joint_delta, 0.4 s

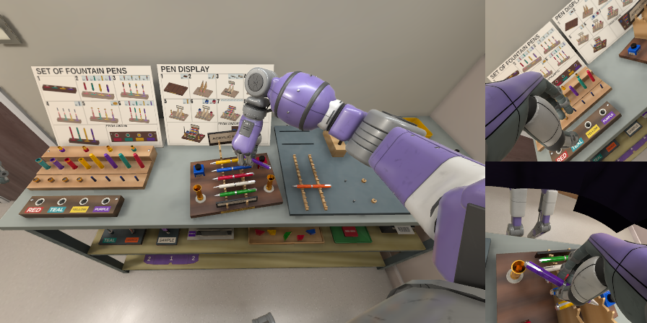R joints 69 37 -57 76 89 -97 -95, 459 -193 134, 11 -14 -98, -60 78 -18, 8, tips 15 35 125, 24 58 125, 7 58 125, -10 42 58. L joints 96 80 -84 98 98 -53 -15, 472 366 267, 0 0 -100, -86 50 0, 28, tips 15 -25 124, 24 -68 125, 6 -68 125, -10 -40 66. Torso joints 519. Base. Head -21 50. Camera 100 -28 590, 60 -23 -77, -36 -93 0

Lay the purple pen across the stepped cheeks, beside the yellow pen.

R615309406241433387105492t501506498i499497499m500497499r500500500 L500501500502499500502500t500500500i500500499m500500500r500500500 B500500500 E500500
